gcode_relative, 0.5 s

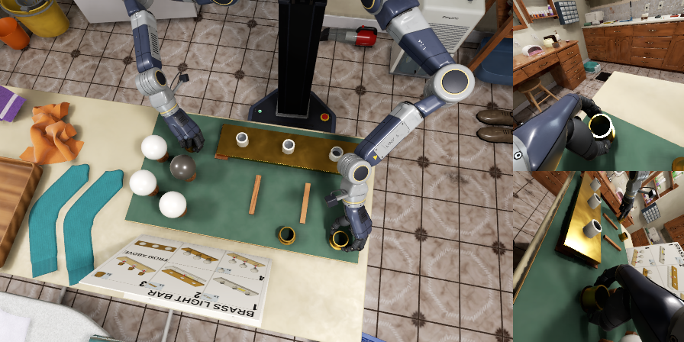R 430 -318 908, 22 -12 -97, 48 88 0, 38, tips 15 22 124, 23 75 125, 6 74 125, -10 40 63, -21 40 57. L 687 188 910, 34 -32 -89, -69 -72 -1, 38, tips 15 -18 124, 24 -71 125, 6 -72 125, -10 -40 64, -21 -39 57. Base. Camera 840 16 1895, -32 -10 -94, -13 99 -6

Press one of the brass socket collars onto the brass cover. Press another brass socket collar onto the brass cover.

T1 G91 G1 X-9.2 Y67.3 Z44.2 A-0.1 B0.1 C-9.9 S23.3
T1 M100 (thumb) 0.0 1.1 -0.2
T1 M100 (index) 0.0 -0.9 0.1
T1 M100 (middle) 0.0 -1.8 -0.2
T1 M100 (ring) 0.1 1.1 -3.8
T1 M100 (little) 0.1 1.0 -3.7
T2 G91 G1 X-115.4 Y-11.1 Z39.0 A0.0 B0.0 C-2.8 S23.3
T2 M100 (thumb) 0.8 -2.5 -1.3
T2 M100 (index) 0.0 2.9 -0.4
T2 M100 (middle) -0.6 2.9 -0.2
T2 M100 (ring) 0.2 0.2 -3.9
T2 M100 (little) 0.0 -0.1 -3.3
